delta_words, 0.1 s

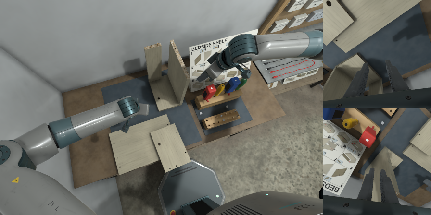R 186 643 387, -24 95 19, -69 -3 -72, 16. L -112 775 283, 4 94 34, -99 0 11, 45. Base. Camera 1810, 0 94 35, 100 0 0

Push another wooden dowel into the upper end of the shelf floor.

R right 26 down 51 near 49 tipnear 3 ccw 6 L down 1 near 1
